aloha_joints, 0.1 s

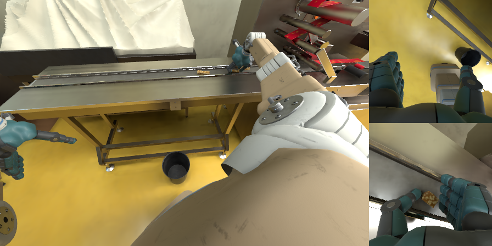R joints 32 71 32 -122 57 -125, 511 -916 930, 42 -40 -81, -24 -92 32, 50, tips 0 -39 180, 43 36 183, 14 36 183, -14 36 183, -43 36 183. L joints 54 16 63 18 -114 99, 657 242 880, 0 0 -100, 0 -100 0, 156, tips 0 97 180, 43 -93 183, 14 -93 183, -14 -93 183, -43 -93 183. Torso joints 479. Camera 87 -55 1371, 47 -42 -78, -66 -75 0
[0.940, 0.274, 1.107, 0.312, -1.989, 1.732, 1.00, 0.000, 0.097, 0.180, 0.043, -0.093, 0.183, 0.014, -0.093, 0.183, -0.014, -0.093, 0.183, -0.043, -0.093, 0.183, 0.559, 1.242, 0.567, -2.131, 0.997, -2.174, 0.32, 0.000, -0.039, 0.180, 0.043, 0.036, 0.183, 0.014, 0.036, 0.183, -0.014, 0.036, 0.183, -0.043, 0.036, 0.183, 0.479]

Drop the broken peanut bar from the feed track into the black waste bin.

[0.940, 0.274, 1.106, 0.312, -1.989, 1.732, 1.00, 0.000, 0.097, 0.180, 0.043, -0.093, 0.183, 0.014, -0.093, 0.183, -0.014, -0.093, 0.183, -0.043, -0.093, 0.183, 0.554, 1.238, 0.566, -2.129, 0.990, -2.175, 0.29, 0.000, -0.038, 0.180, 0.043, 0.035, 0.183, 0.014, 0.035, 0.183, -0.014, 0.035, 0.183, -0.043, 0.035, 0.183, 0.479]
